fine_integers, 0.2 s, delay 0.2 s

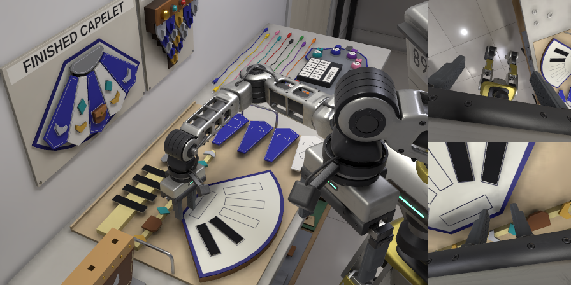R 381 -407 882, 0 0 -100, 93 36 0, 36. L 393 95 1300, 0 0 -100, 0 -100 0, 110. Base. Camera 729 391 1800, -37 -68 -63, -88 48 0
38115,-40731,88162,-17699,-25914,27,3600,39252,9485,129966,31416,6,19,11000,0,0,0

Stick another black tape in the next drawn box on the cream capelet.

45682,-49147,88152,-15673,-27237,-33,3600,39256,9504,129955,31413,11,11,11000,-3,0,0
